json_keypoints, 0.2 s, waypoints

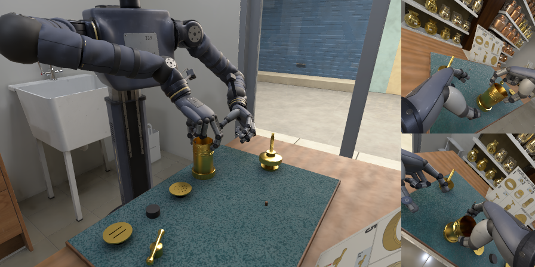R 489 -14 913, 1 1 -100, 92 39 2, 50, tips 16 14 124, 24 78 125, 7 80 125, -10 43 55, -22 41 51. L 466 108 901, 19 -89 -41, -98 -20 0, 82, tips 15 2 124, 24 -95 125, 6 -95 125, -10 -40 66, -21 -39 59. Camera 1012 -408 1214, -74 55 -39, 60 80 -1
{"right": {"points": [487.8, -15.1, 1033.4, 457.1, -27.4, 912.8, 521.8, -0.2, 914.0], "thumb": [15.9, 13.6, 124.3], "index": [24.0, 78.1, 125.4], "middle": [6.8, 79.6, 125.2], "ring": [-9.9, 43.3, 55.5], "little": [-21.7, 41.3, 50.9]}, "left": {"points": [443.3, 215.5, 950.1, 415.5, 97.9, 901.0, 515.6, 118.5, 901.3], "thumb": [15.1, 1.9, 124.3], "index": [24.0, -95.5, 125.3], "middle": [6.1, -95.1, 125.3], "ring": [-10.1, -40.5, 66.0], "little": [-21.2, -38.6, 59.0]}}

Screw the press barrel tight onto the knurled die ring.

{"right": {"points": [488.6, -15.6, 1027.3, 462.5, -13.8, 906.9, 517.9, -18.4, 907.7], "thumb": [16.3, 33.7, 121.3], "index": [22.4, 67.1, 123.3], "middle": [6.3, 67.4, 123.0], "ring": [-10.0, 43.6, 55.3], "little": [-21.3, 41.3, 50.9]}, "left": {"points": [444.2, 215.3, 949.7, 416.4, 97.7, 900.6, 516.6, 118.4, 900.9], "thumb": [15.1, 2.6, 124.3], "index": [24.0, -95.6, 125.3], "middle": [6.1, -95.3, 125.3], "ring": [-10.2, -40.6, 65.1], "little": [-20.8, -38.6, 59.1]}}
